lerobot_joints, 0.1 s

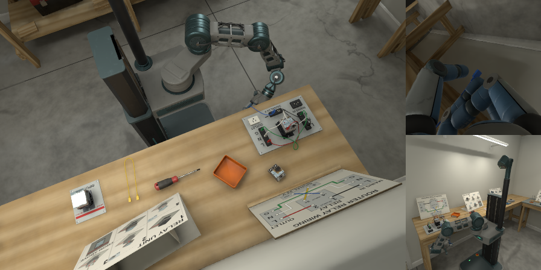R joints -27 50 93 68 62 42 4, 340 -234 672, -73 -41 -55, 49 -87 1, 29, tips 0 -24 158, -23 0 98, 0 24 158, 12 0 135. Torso joints 576. Base. Camera -34 -740 1996, 8 38 -92, 92 -38 -7
{"j1.pos": -27.5, "j2.pos": 49.7, "j3.pos": 93.0, "j4.pos": 68.0, "j5.pos": 61.7, "j6.pos": 41.9, "j7.pos": 4.3, "grip.pos": 18, "thumb_x.pos": 0.0, "thumb_y.pos": -24.1, "thumb_z.pos": 157.6, "index_x.pos": -22.8, "index_y.pos": 0.0, "index_z.pos": 98.0, "middle_x.pos": 0.0, "middle_y.pos": 24.2, "middle_z.pos": 157.7, "ring_x.pos": 12.1, "ring_y.pos": 0.0, "ring_z.pos": 135.2, "t1.pos": 575.8, "forward.pos": 0.0, "left.pos": 0.0, "turn_left.pos": 0.0}

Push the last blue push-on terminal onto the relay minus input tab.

{"j1.pos": -27.7, "j2.pos": 50.8, "j3.pos": 92.6, "j4.pos": 68.7, "j5.pos": 61.3, "j6.pos": 41.1, "j7.pos": 4.4, "grip.pos": 18, "thumb_x.pos": 0.0, "thumb_y.pos": -23.8, "thumb_z.pos": 157.5, "index_x.pos": -23.4, "index_y.pos": 0.0, "index_z.pos": 98.9, "middle_x.pos": 0.0, "middle_y.pos": 24.2, "middle_z.pos": 157.6, "ring_x.pos": 13.8, "ring_y.pos": 0.0, "ring_z.pos": 134.1, "t1.pos": 575.8, "forward.pos": 0.1, "left.pos": 0.0, "turn_left.pos": 0.0}
